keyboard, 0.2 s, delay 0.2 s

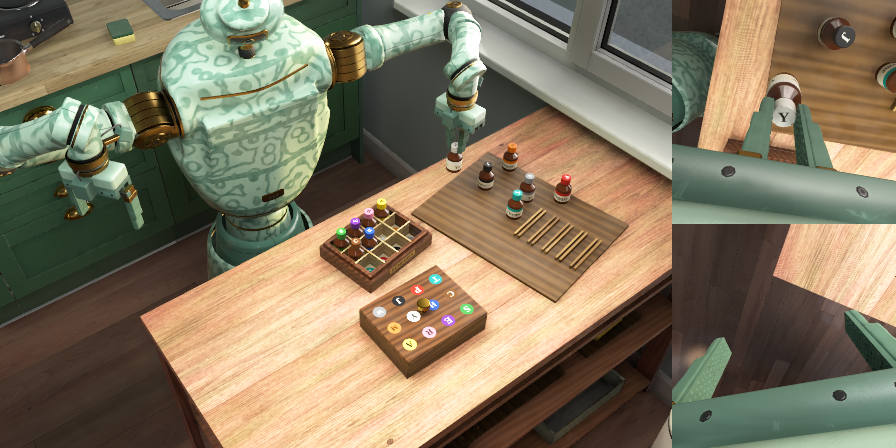R -457 907 946, 0 100 1, 94 0 -34, 110. L 243 1081 1332, -1 100 0, 70 1 -72, 21. Base. Camera 1237, -3 71 71, 100 4 0

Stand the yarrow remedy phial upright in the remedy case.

L> a33 r4 s31 x9
